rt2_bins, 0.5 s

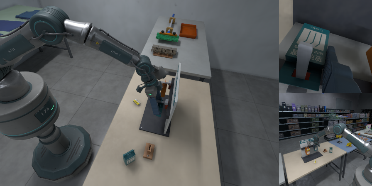R 833 103 157, 43 -3 -90, 7 100 0, 76. Base. Camera 784 -407 761, -9 67 -73, 98 17 4

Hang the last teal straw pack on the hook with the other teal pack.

0 68 128 135 128 128 126 41 128 128 128
